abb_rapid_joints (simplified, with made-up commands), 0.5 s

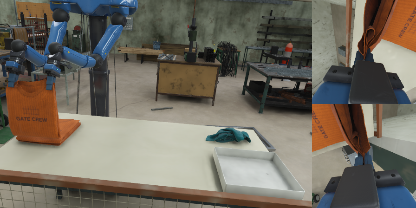R joints 2 30 92 2 -94 -93, 686 -233 347, 47 1 -88, 88 2 47, 9. L joints -26 37 78 -13 -90 -66, 682 -23 347, 47 1 -88, -88 -2 -47, 10. Torso joints 843. Base. Camera 1843 614 736, -94 -5 -35, -7 100 6
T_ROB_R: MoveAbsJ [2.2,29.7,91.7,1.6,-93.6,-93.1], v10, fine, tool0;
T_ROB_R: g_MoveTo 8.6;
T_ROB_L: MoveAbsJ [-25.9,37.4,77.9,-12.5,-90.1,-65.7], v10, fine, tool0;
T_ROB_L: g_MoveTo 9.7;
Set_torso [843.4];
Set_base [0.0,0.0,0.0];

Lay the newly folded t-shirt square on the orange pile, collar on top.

T_ROB_R: MoveAbsJ [2.3,28.9,90.9,1.9,-91.9,-93.7], v30, fine, tool0;
T_ROB_R: g_MoveTo 5.9;
T_ROB_L: MoveAbsJ [-26.2,36.5,77.6,-12.9,-89.0,-64.5], v30, fine, tool0;
T_ROB_L: g_MoveTo 6.3;
Set_base [0.1,-0.2,0.0];
